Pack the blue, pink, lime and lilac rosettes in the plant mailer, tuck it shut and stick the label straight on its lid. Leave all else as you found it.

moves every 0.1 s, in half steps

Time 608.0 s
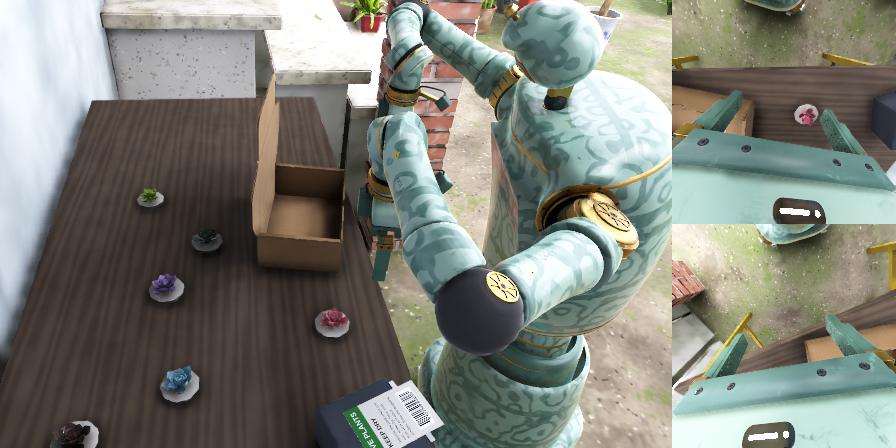C539 R546646497501600500494500400110e558595568 L533644417501600500493500400110e549599346

hold
hold
Re502498500 Le502498500
R500502500 L500502500
Re506488499 Le504494500
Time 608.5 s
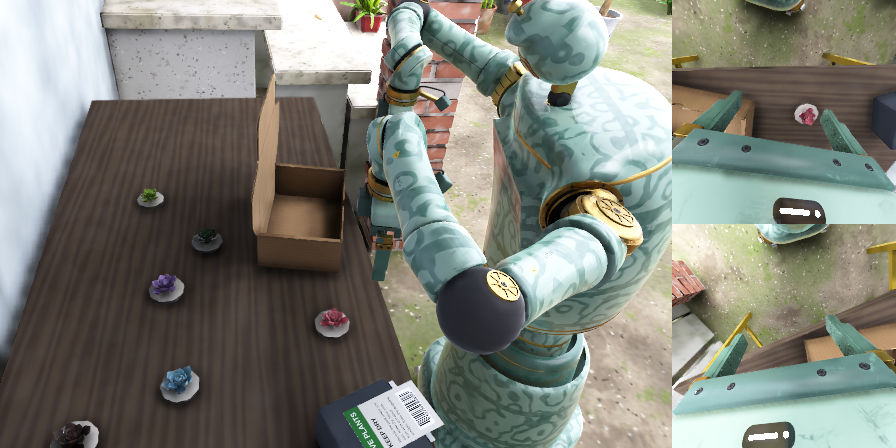C539 R546647497501600500494500400110e558595568 L533645417501600500493500400110e549598346

Re508484499 Le506490499
Re510478499 Le510486501
Re510480499 Le510488501
Re510480499 L502502500e510486501
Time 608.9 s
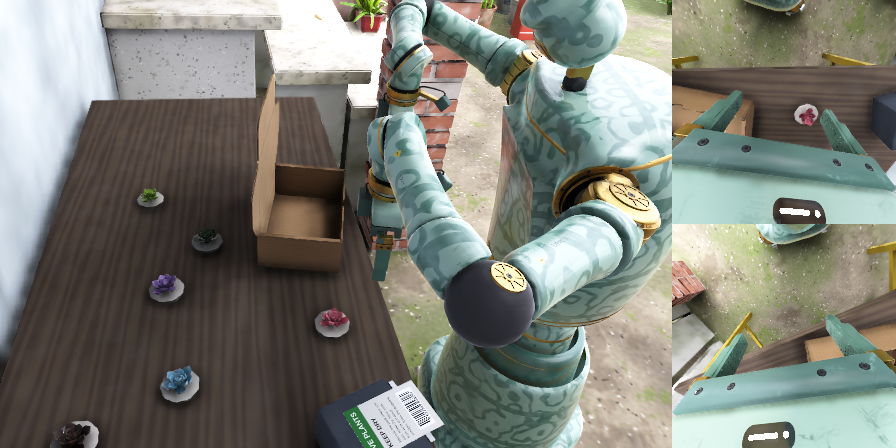C539 R547647498501600500494500400110e560590568 L533644417501600500493500400110e550596346

Re510480497 Le510486501
Re510478497 L500500498e510484501
Re510480497 Le510486501
Re510482497 Le510486503
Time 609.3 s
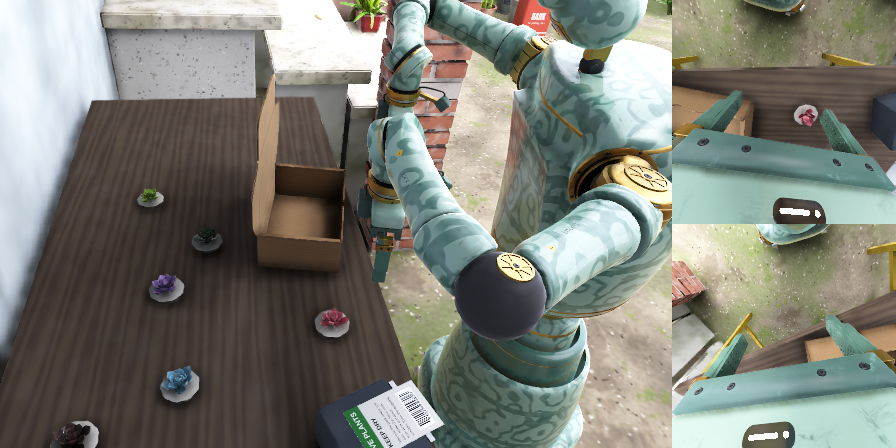C539 R546647498501600500494500400110e562586567 L533645417501600500493500400110e553593346

R500498498e510478497 L502498500e510484503
R502498500e508480497 Le508486503
Re506486497 Le506490501
R500498500e504490500 Le504492502
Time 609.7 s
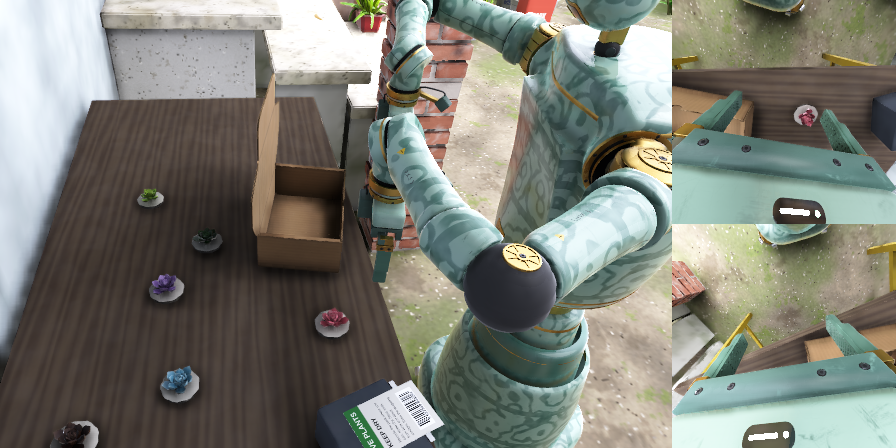C539 R547647498501600500494500400110e563582567 L533645417501600501493501400110e554590347

R500496500e504494500 L500496500e502494502
hold
hold
hold
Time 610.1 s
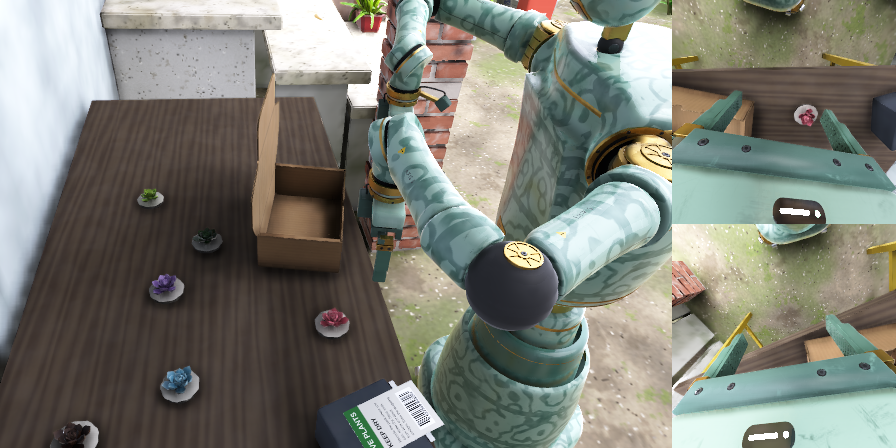C539 R547647498501600500494500400110e564582567 L533644417501600501493501400110e555589347

hold
R503490492501504506462 L502498500
R504484485502508514500
R508478479502510520500
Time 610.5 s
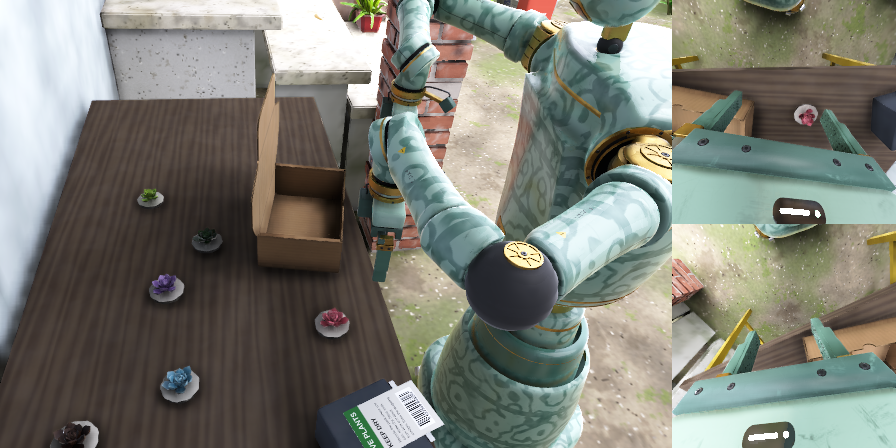C539 R547645496495600501490501401072e563581566 L533644417501600501493501400110e555589347

R507476475503512522500
R507476477502512518500
R506482483502508514500
R505490491501504508500
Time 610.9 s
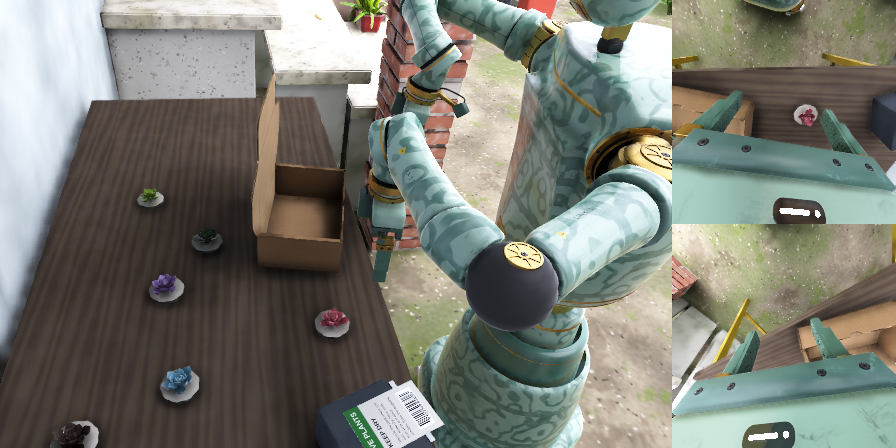C539 R548641491483598504483501401072e560577561 L533644417501600501493501400110e555589347

hold
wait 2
R500498500
B503498502
B506495505
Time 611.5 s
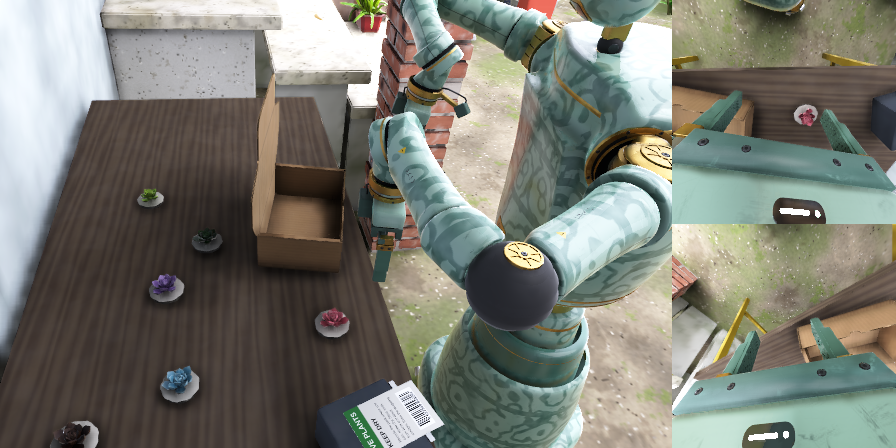C539 R548640491482598504483501401072e559577561 L533644417500600501493501400110e555589347

B510493509
B513491511
B516489513
B519487515
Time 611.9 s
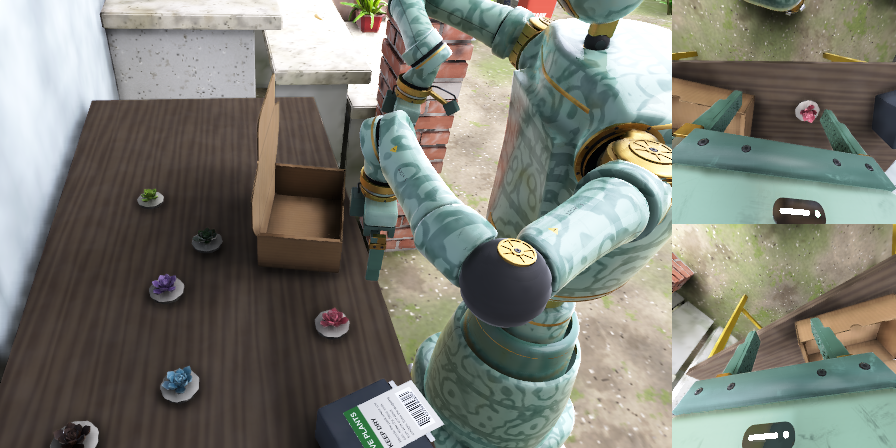C539 R542640492482598503486501401072e551577562 L529644417501600501496501400110e553589348

B521486517
B523485519
B524483520
B526482521
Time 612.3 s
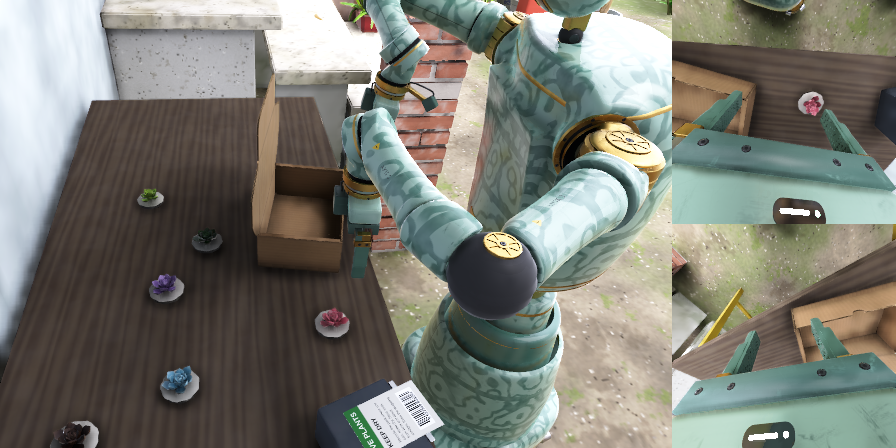C539 R531640494482598502491501400072e537577564 L522644418500600501502501400110e550589351

B526482522
B527482522
B527482522
B526482521
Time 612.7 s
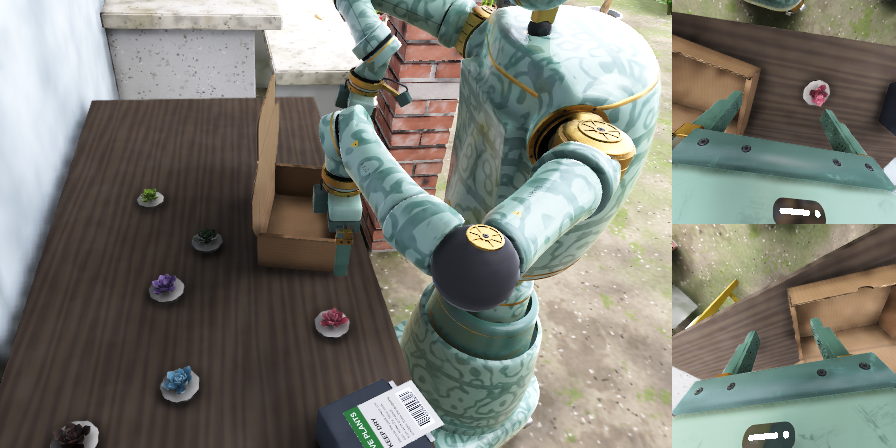C539 R518640495482598501498501400072e519577566 L514644419500600501508501400110e546589353

B525483521
B523484519
B521486518
B519487516
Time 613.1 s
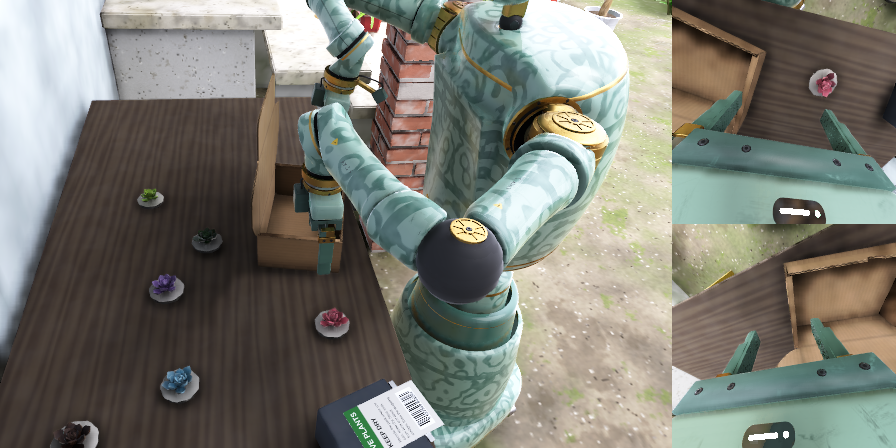C539 R506640496482598500503501400072e504577566 L507644419500600501514501401110e543589355

B517489514
B514490511
B511492509
B507495506
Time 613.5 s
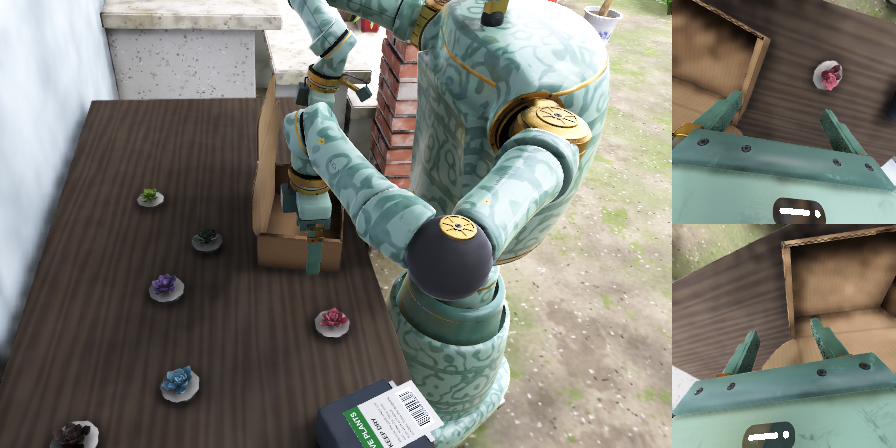C539 R499640495482598499507501400072e494577566 L502644419500600501517501401110e540589357

B504498503
hold
hold
hold
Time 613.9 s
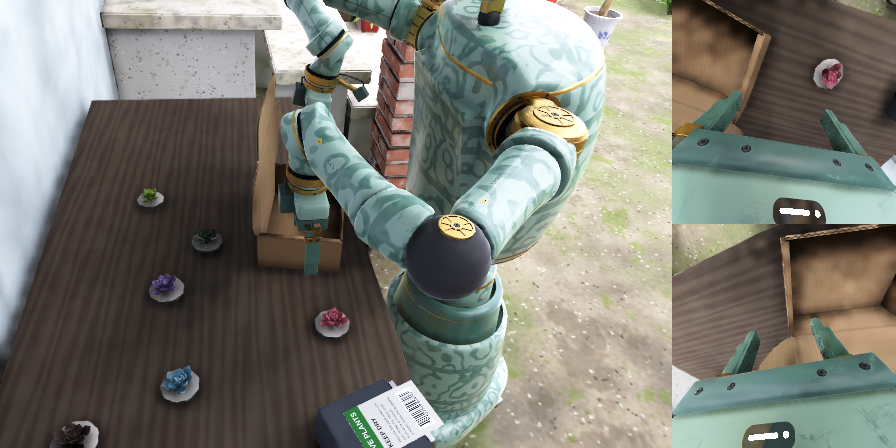C539 R498640495482598499507501400072e493577565 L502644419500600501518501402110e540589357

R494476511 L489506478499508504462
R489452525 L472516454499518508500
R481428536 L457522430501524510500
R476414545 L446524420500528512500
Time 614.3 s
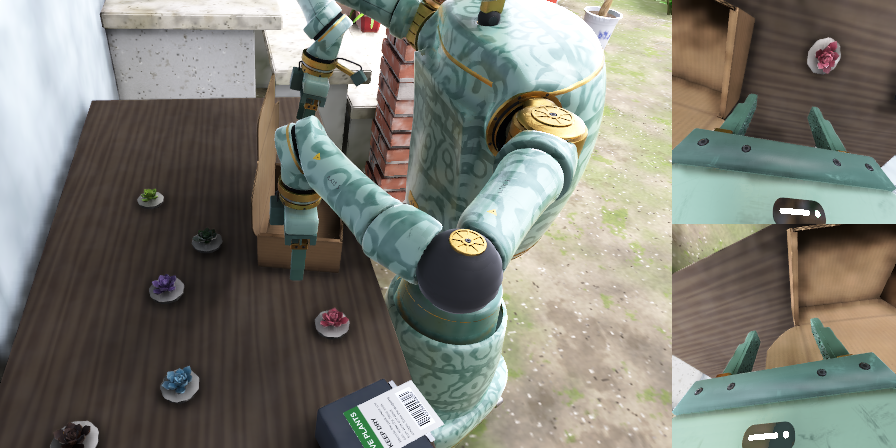C539 R496632500482598499507500400072e496572571 L496647411496600501507502400072e544593354

R465410550502502502500 L434524419500530514500
R453418552 L423520426498528514500
R435436550502502502500 L407514452498524512500
R418460544500502502500 L395508482501522510500
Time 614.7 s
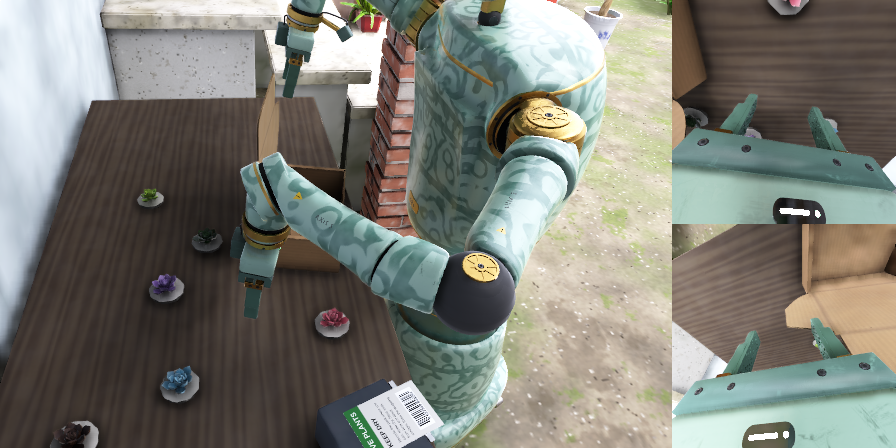C539 R486615510481598499507501400072e505565582 L480651397487599503487502401072e546598353

R405496530499502504500 L393502518501520510500
R401528513501502506500 L398500543499516508500
R405552498501504506500 L403498562499514508500
R411566484499504506500 L408500569501510506500
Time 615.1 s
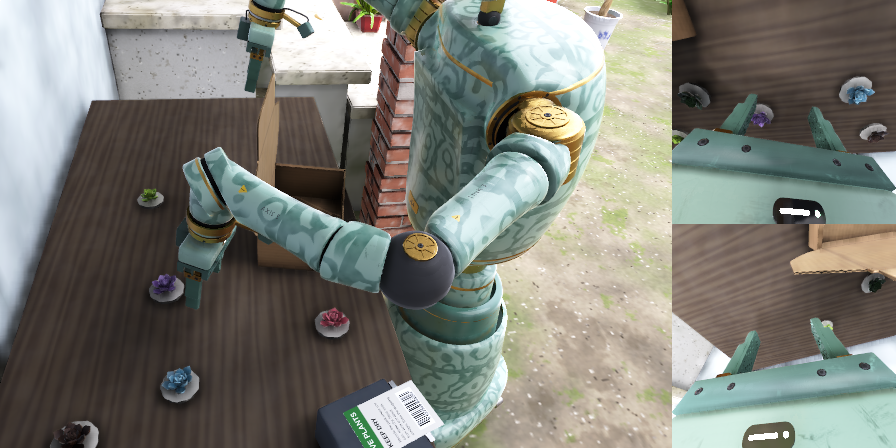C539 R466619513478598500505501400072e503568581 L459652403483598505475501403072e532601365

R417572475499504506500 L416512570501508506500
R422574468501504508500 L429524565499506504500
R427574458501504508500 L452538544
R430574453499502508500 L475542521
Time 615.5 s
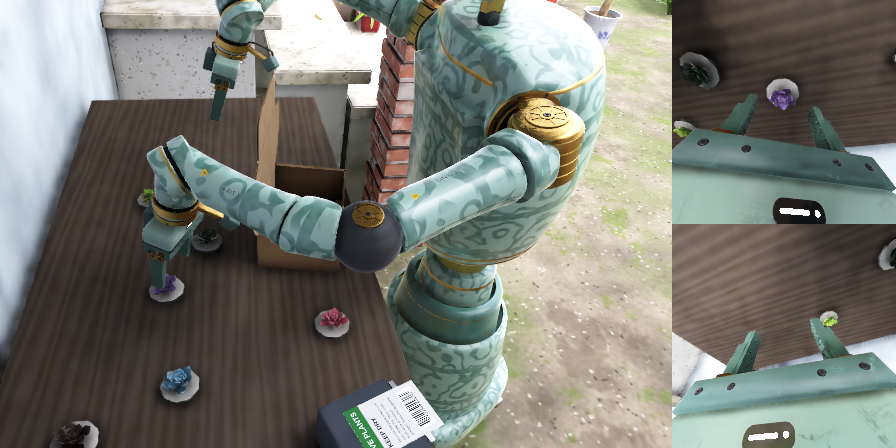C539 R449634508475597501502501400072e496575571 L444657415482598506470500405072e520604381

R431570445499504510500 L493530507
R434564437499504510500
R435556427499504510500
R438550421497504510500
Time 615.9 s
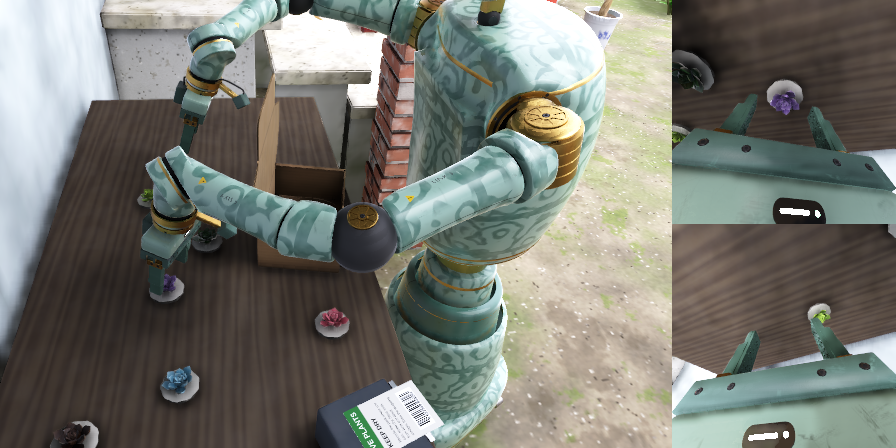C539 R435647496470595501499501400072e489584556 L443661416481598506470500404072e520606382

R442548422499504510500 L500498500
R446550431499504510500
R461552455
R476548481
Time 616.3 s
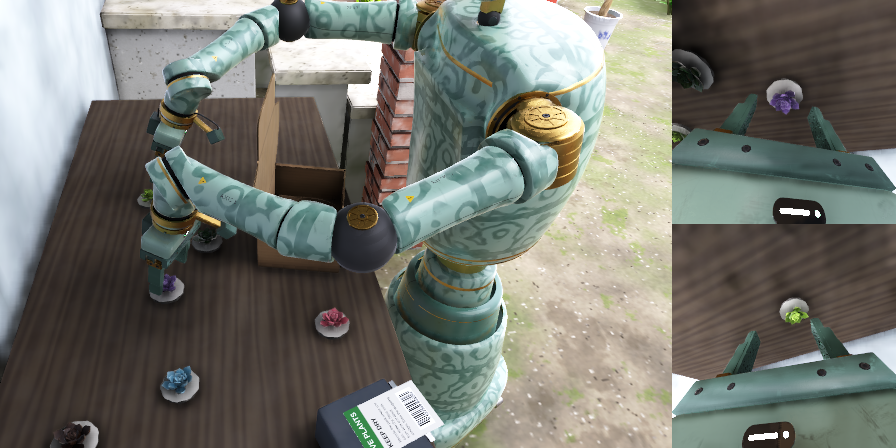C539 R423657483465594502496501400072e487592538 L443661416481598506470500404072e520606382

R489530494
R499512496
hold
hold
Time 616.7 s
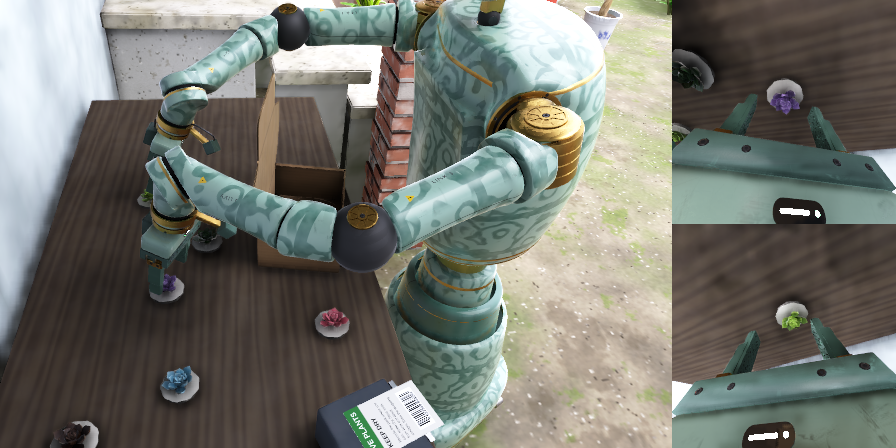C539 R422661482464593502496500400072e487594536 L443661416481598506470500404072e520606382

hold
L498514502
L496530501500500502497
L494540501
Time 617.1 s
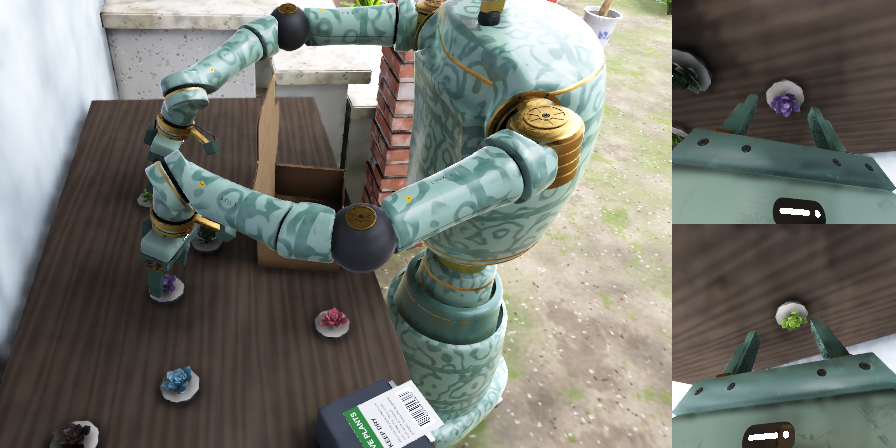C539 R422661482464593501496500400072e487595536 L442664416480598506470500404069e520607383

L492542499500500500497
L492538501
L494532501500500500497
L498518500
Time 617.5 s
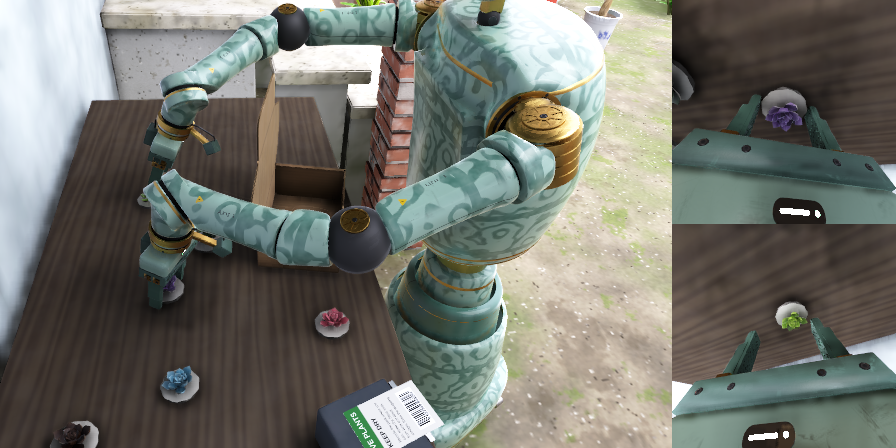C539 R422661482464593501496500400072e487595536 L440672416481598506470500404063e519611387

L500506500500500502497
hold
L500506498500500500497
hold
